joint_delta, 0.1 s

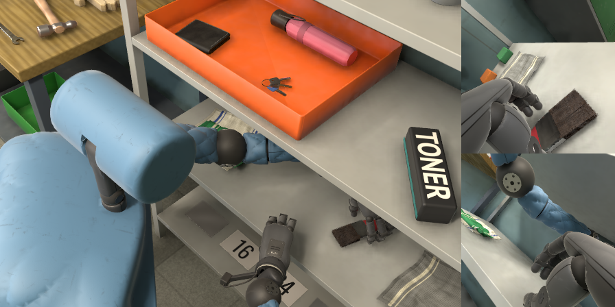R joints 73 21 -89 107 -9 -25 63, 521 151 64, 28 58 -77, 33 69 64, 31, tips 17 23 123, 26 70 125, 6 70 125, -15 70 121. L joints 76 16 -31 54 65 -76 -65, 760 174 28, 12 2 -99, -26 97 -1, 69, tips 17 -4 124, 27 -89 125, 6 -89 125, -16 -90 121. Torso joints 79. Camera 289 -519 1087, 12 68 -73, 99 -16 2

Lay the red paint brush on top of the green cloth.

R500499500499500501500501t500500500i500500500m500500500r500500501 L495496501484501511483501t500500500i500500500m500500500r500500500
